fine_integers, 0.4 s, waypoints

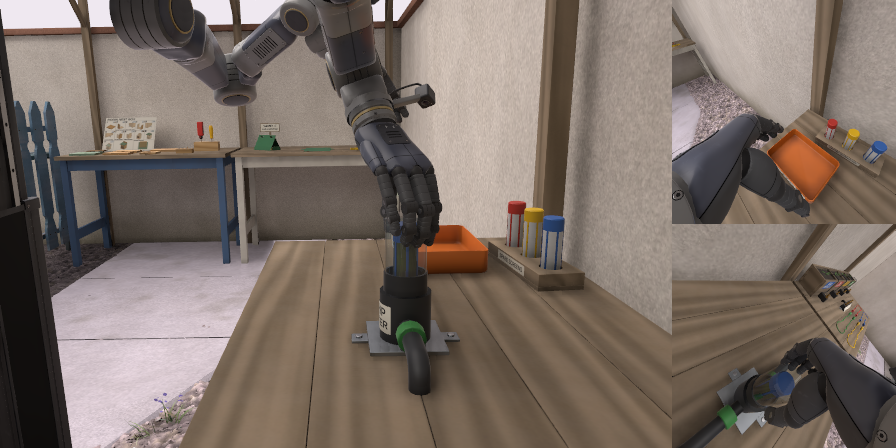R 457 -2 1003, 0 0 -100, 43 -90 0, 64, tips 15 7 125, 21 86 126, 4 87 125, -12 88 122, -27 89 109. L 469 318 1145, 43 -21 -88, -43 -90 1, 96, tips 15 12 123, 21 -106 124, 4 -106 125, -13 -107 122, -28 -104 102. Base. Camera 371 -661 1156, -1 98 -22, 100 0 -2
45692,-196,100258,-30612,-7001,34,6418,1500,733,12478,2099,8640,12557,409,8661,12535,-1241,8757,12166,-2717,8900,10872,46873,31753,114508,28673,-6387,7350,9600,1503,1200,12308,2109,-10568,12422,397,-10623,12529,-1254,-10686,12156,-2815,-10440,10220,0,0,0

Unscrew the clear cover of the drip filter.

45720,-162,100276,-30610,-7009,37,6470,1514,697,12478,2095,8661,12556,410,8681,12538,-1245,8737,12166,-2705,8885,10875,46895,31773,114494,28668,-6389,7368,9600,1502,1200,12308,2111,-10568,12423,397,-10622,12529,-1255,-10686,12156,-2815,-10440,10221,-18,-3,0
